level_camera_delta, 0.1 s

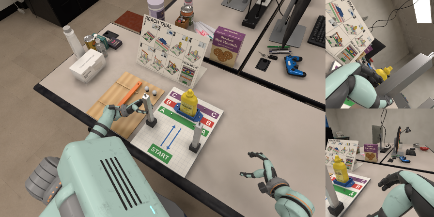R 261 741 212, -58 72 39, 55 -1 84, 68, tips 13 -1 104, 18 79 105, 4 80 106. L -114 816 501, 80 -24 -55, -57 1 -82, 20, tips 13 -21 105, 18 -53 105, 4 -54 105. Base. Camera 975, -5 85 52, 100 6 0

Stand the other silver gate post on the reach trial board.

R500500500500500500501t500499500m500500500 L500500500500500500503t500502500i500498500m500498500 B500500500
